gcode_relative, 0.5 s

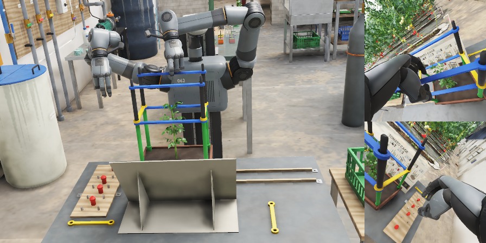R 436 -330 396, -1 0 -100, 99 16 -1, 30, tips 17 24 124, 26 70 124, 6 70 125, -13 40 67. L 417 -66 444, 4 -1 -100, -95 -30 -4, 15, tips 17 -24 107, 26 -68 108, 6 -44 73, -13 -41 65. Base. Camera 1913 137 910, -91 -11 -40, -9 99 -8

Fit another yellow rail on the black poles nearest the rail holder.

T1 G91 G1 X0.0 Y0.0 Z0.0 A0.0 B0.0 C0.0 S29.9
T2 G91 G1 X-1.8 Y11.5 Z30.6 A0.0 B0.0 C-1.5 S14.4
T2 M100 (middle) 0.0 0.2 1.0
T2 M100 (ring) 0.1 0.3 1.0
